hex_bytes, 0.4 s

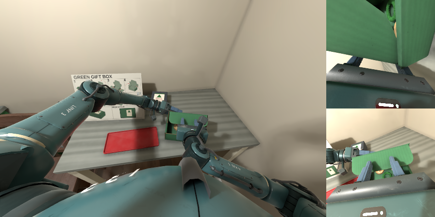R 121 403 316, 13 38 92, 99 2 -15, 50. L 86 498 452, 92 37 -12, -28 85 46, 80. Base. Head 12 45. Camera 1365, 0 71 71, 100 0 0

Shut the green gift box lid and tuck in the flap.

6CA80481C8008008008C48298068098117F58ED4CA800800800800800
